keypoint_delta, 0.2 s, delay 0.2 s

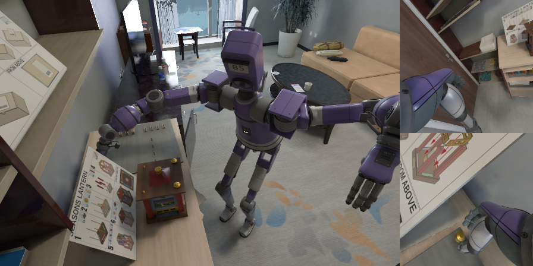R -538 846 736, 3 100 3, -71 5 -70, 39, tips 14 20 124, 24 74 125, 6 74 125, -10 40 66. L 427 525 371, 0 100 0, 66 0 75, 96, tips 15 12 123, 21 -106 124, 4 -106 125, -13 -107 122. Base. Camera 893, -3 63 77, 100 4 0

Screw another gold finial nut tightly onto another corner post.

R501522499504500504497501497t500500500r500500500 L500500500 B500500500
